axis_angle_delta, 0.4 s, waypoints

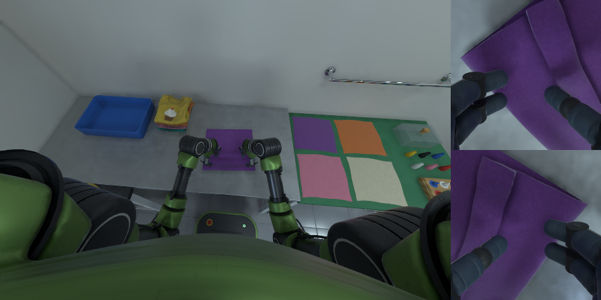R 437 -71 53, -2 5 -100, -78 -62 -1, 32, tips 0 -25 145, 12 24 147, -12 24 147. L 424 100 54, -2 -6 -100, 81 -59 2, 32, tips 0 25 145, 12 -24 146, -12 -24 147. Base. Head 5 62. Camera 96 6 784, 47 4 -88, 9 -100 0

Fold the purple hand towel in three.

right position: 10.9 2.1 -1.7; rotation: 0.44 -0.88 -0.17 17.7; gripper: 3.2; thumb: 0.0 0.0 0.0; index: 0.0 0.0 0.0; middle: 0.0 0.0 0.1
left position: 11.0 -0.6 -1.6; rotation: -0.39 -0.91 0.17 17.3; gripper: 3.2; thumb: 0.0 0.0 -0.1; index: 0.0 0.0 0.0; middle: 0.0 0.0 0.0
base: 0.0 0.0 0.0
